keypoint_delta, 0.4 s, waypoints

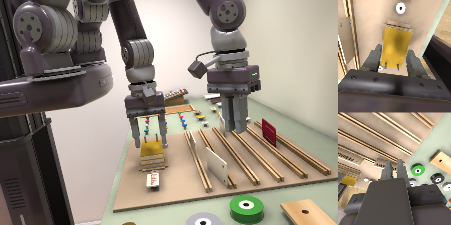R 119 174 529, 0 100 0, 69 0 -73, 14. L -76 225 647, 0 100 0, -100 0 -6, 57. Base. Camera 292, -3 23 97, 99 12 0

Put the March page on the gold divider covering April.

R506503586496499494505499504 L509457532476493483493504471 B500500500
